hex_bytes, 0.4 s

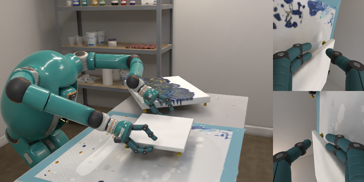R 44 517 1011, 91 35 -22, -34 94 8, 30, tips 0 -24 145, 12 23 147, -12 22 146. L 144 520 1336, 72 58 -37, 55 -81 -19, 29, tips 0 24 146, 12 -23 147, -12 -22 146. Camera 1404, -1 29 96, 100 2 0

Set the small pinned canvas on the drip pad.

96FA666B8800800800C548008008008008008008008008006705707BF800800800C5D8008008008008008008007F27FD
